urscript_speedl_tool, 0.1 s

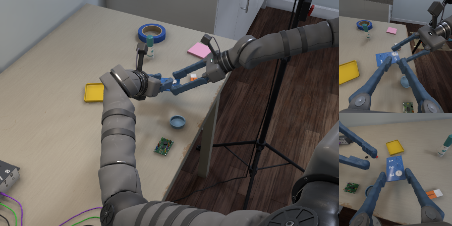R 40 782 937, -82 56 10, 12 -1 99, 58. L -7 730 880, 42 55 73, 87 0 -50, 24. Camera 865, 1 70 71, 100 -2 0

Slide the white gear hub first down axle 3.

speedl(in_tool([0.075, 0.009, 0.141, 0.16, 0.29, -0.09]), a=5) # right
rq_move(151) # right
speedl(in_tool([-0.093, -0.034, -0.217, 0.21, 0.03, -0.16]), a=5) # left
rq_move(206) # left
